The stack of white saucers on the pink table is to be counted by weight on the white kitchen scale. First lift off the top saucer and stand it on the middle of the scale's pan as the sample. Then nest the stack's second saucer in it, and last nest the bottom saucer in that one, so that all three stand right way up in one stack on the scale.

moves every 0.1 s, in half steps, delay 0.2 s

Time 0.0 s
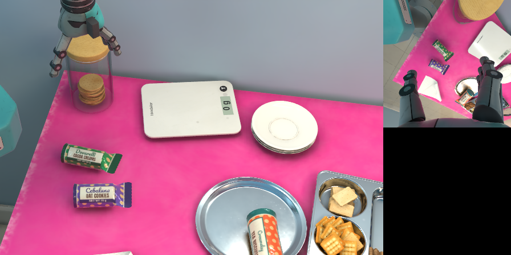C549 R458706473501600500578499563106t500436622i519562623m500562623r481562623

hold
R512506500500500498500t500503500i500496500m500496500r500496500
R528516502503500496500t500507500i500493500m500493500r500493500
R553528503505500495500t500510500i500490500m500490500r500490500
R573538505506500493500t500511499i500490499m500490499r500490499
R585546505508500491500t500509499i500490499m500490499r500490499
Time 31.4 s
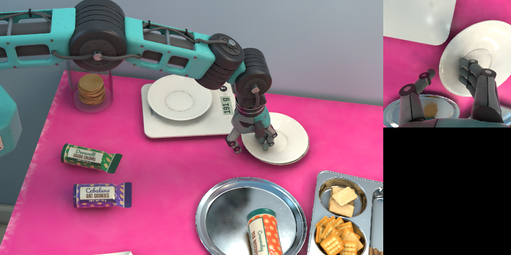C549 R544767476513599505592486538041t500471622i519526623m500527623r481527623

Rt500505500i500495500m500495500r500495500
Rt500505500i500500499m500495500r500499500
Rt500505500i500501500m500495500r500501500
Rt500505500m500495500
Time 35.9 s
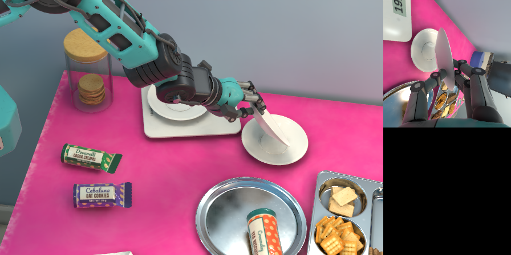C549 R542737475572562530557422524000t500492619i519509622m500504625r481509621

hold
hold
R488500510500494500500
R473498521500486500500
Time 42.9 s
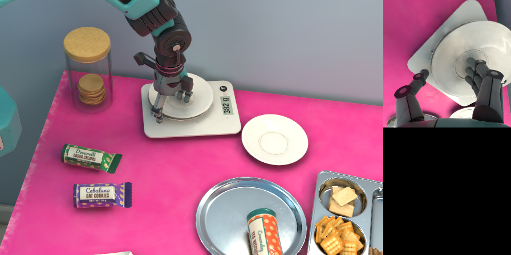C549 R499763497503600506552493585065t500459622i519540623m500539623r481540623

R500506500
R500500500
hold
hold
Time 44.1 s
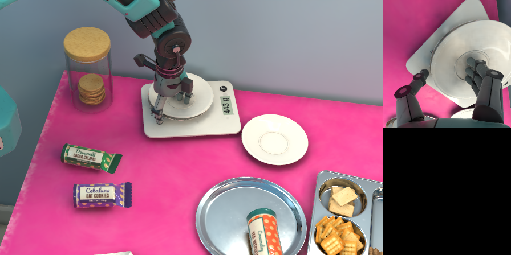C549 R499764497503600506552493585066t500459622i519540623m500540623r481540623

R500504498
R501504494m500501500
R502504490
R503504486
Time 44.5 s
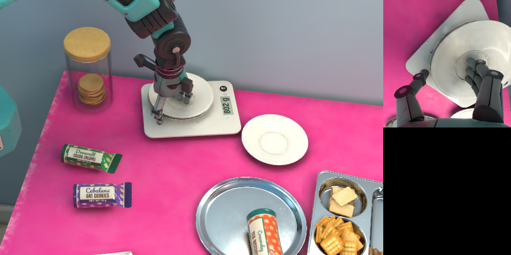C549 R500764497504600506552493585066t500459622i519540623m500540623r481540623

R503504484
R503504484m500499500r500498500
R503504486m500498500
R503504486r500497500
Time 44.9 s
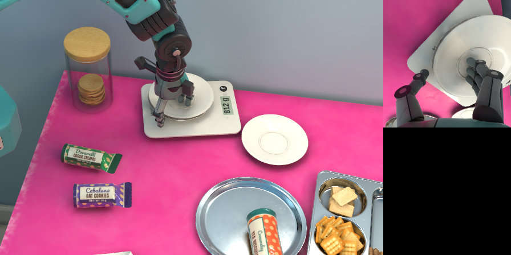C549 R500764495504600506552493585067t500459622i519540623m500541623r481541623

R502504488
R502504492m500498500
hold
Rm500498500r500497501
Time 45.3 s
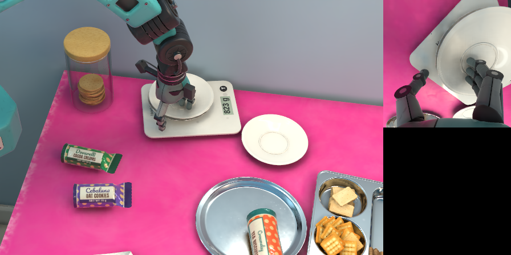C549 R501764493504600506552493585067t500459622i519540623m500541623r481540623

Rm500498500
hold
hold
Rm500501500
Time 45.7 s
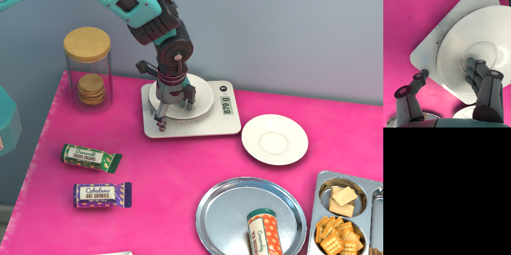C549 R501764493504600506552493585066t500459622i519540623m500540623r481540623

Rm500501500
R499506496
R500506492
R500504488
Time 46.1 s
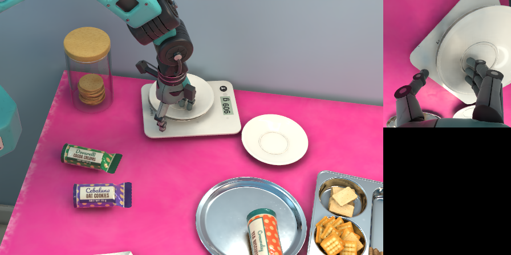C549 R501764493504600506552492585066t500459622i519540623m500539623r481540623

R503504486
R503504486r500496500
R503504484r500495500
R503504484
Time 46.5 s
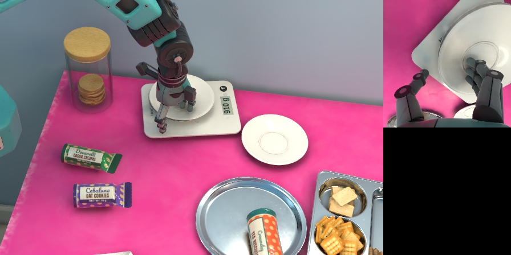C549 R501764491504600506552492585066t500459622i519540623m500540623r481541623

R503504486r500494500
hold
hold
hold
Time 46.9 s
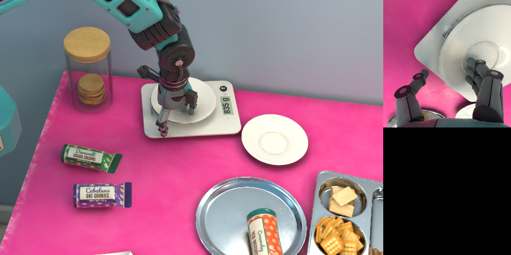C549 R502764489504600506551492585066t500459622i519540623m500540623r481541623

hold
hold
Rr500495501
R498494498t500503500i500496500m500496500
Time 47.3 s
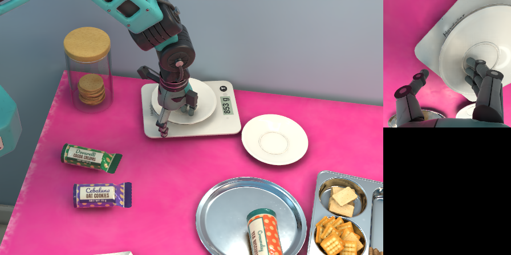C549 R502764488504600506552493585066t500459622i519540623m500540623r481540623

R498474498t500506500i500493500m500493500r500493500
R511456496500506502500t500509500i500490500m500490500r500495500
R531450490500516500500t500509500i500495500m500495500r500495500
R550462484500524498500t500504500i500495500m500495500r500495500
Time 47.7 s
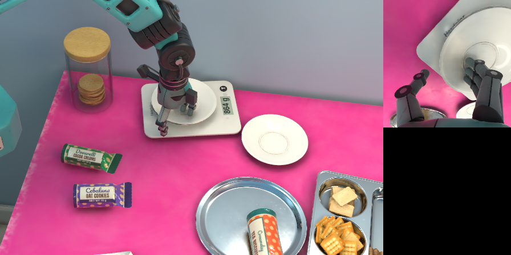C549 R502762488503600506552493585061t500461622i519537623m500537623r481536623

R565484481501532496500t500504500
R574502479503536496500t500503500i500497500r500498500
R574508479503538496500t500501500i500499500m500499500r500499500
R574508477503538496500t500502500i500499500m500499500r500499500
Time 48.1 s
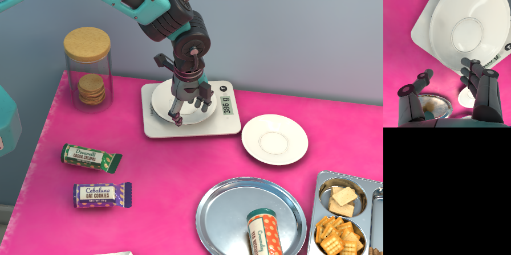C549 R512754485506600506565492576048t500467622i519530623m500530623r481530623

R576508479503538496500t500501500
R576512477503536496500
R578520477501534494500
R572528478501526496500
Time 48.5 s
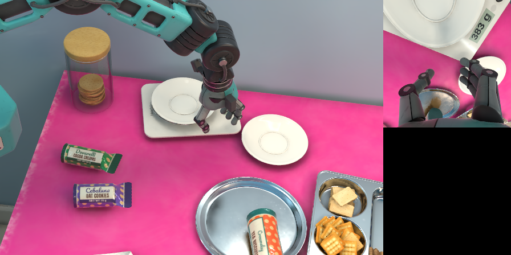C549 R528756480509599506583489554045t500469622i519529623m500529623r481529623

R557534483500514498500
R535528491
R515514497
hold
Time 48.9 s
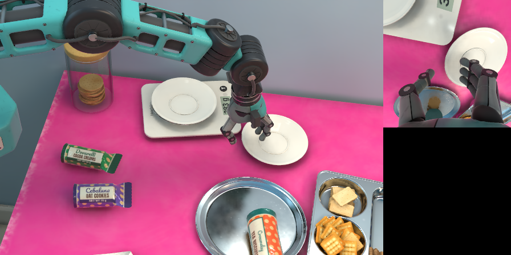C549 R542761476512599505592487538045t500469622i519529623m500529623r481529623

hold
R500500500
R500506500
R502514500
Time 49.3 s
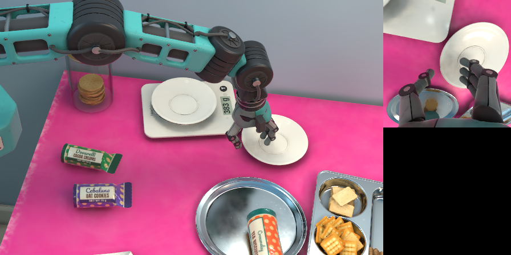C549 R544763475512599505592487538045t500469622i519529623m500529623r481529623

R504522503
R502524502
R500522500
R500514500
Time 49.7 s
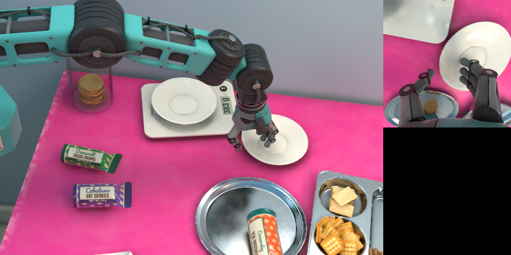C549 R544765476512599505592487538045t500469622i519529623m500529623r481529623

R500510500
hold
hold
hold
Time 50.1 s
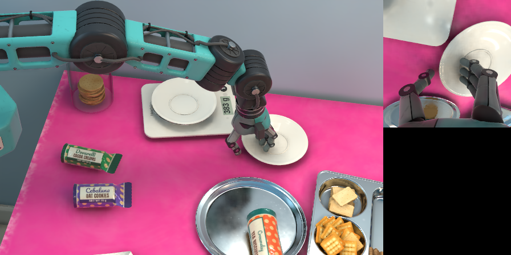C549 R544769476512599505592487538045t500469622i519529623m500529623r481529623

Rt500503500i500497500m500497500r500497500
Rt500505500i500495500m500495500r500495500
Rt500505500i500495500r500495500
Rt500505500i500495500m500495500r500495500
Rt500505500i500495500m500495500r500495500
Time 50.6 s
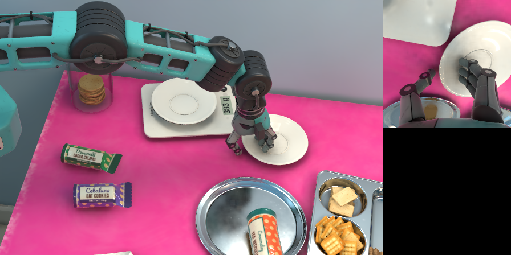C549 R544769476513599505592487538039t500472622i519526623m500526623r481526623

Rt500505500i500495500m500495500r500495500
Rt500505500i500500499m500495500r500495500
Rt500505500i500501500m500495500r500494500
Rt500505500i500502500m500495500r500494500
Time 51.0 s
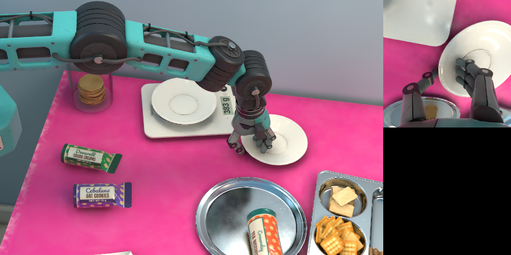C549 R544769476513599505592486538029t500477622i519521623m500521623r481521623

Rt500505500m500495500r500497499
Rt500500499m500495500r500499499
Rm500495500
Rt500500499m500495500
